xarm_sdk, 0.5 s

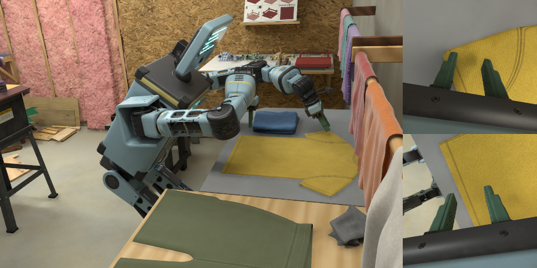R 405 1 933, -3 8 -100, 100 -7 -4, 43. L 732 156 879, 50 2 -86, 4 -100 0, 38. Base. Camera 757 -1479 1512, -32 87 -38, 95 32 -7
right.set_servo_cartesian([405.5, 0.8, 933.5, -177.8, -4.4, 85.7])
right.set_gripper_position(332)
left.set_servo_cartesian([732.3, 155.8, 879.2, -180.0, -30.3, 2.3])
left.set_gripper_position(293)
base.move(0.0, 0.0, 0.0)

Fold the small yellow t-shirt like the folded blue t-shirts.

right.set_servo_cartesian([399.4, 55.5, 904.9, -180.1, -0.2, 92.5])
right.set_gripper_position(308)
left.set_servo_cartesian([732.4, 155.6, 879.4, -180.0, -30.3, 2.3])
base.move(0.1, 0.1, 0.0)
